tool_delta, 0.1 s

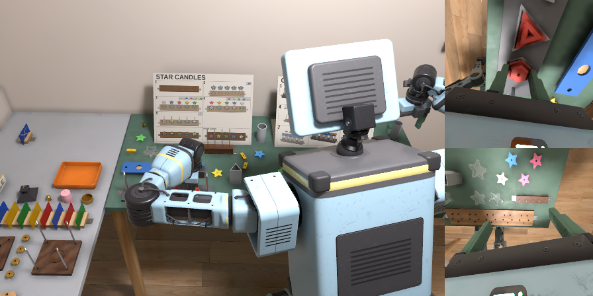R 668 911 1090, 0 100 -1, 97 0 24, 110. L -94 1131 978, 0 100 0, 1 0 100, 39. Base. Camera 1164, 1 68 73, 100 -1 0

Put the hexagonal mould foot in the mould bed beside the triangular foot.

L500500506500500500461 B500500500
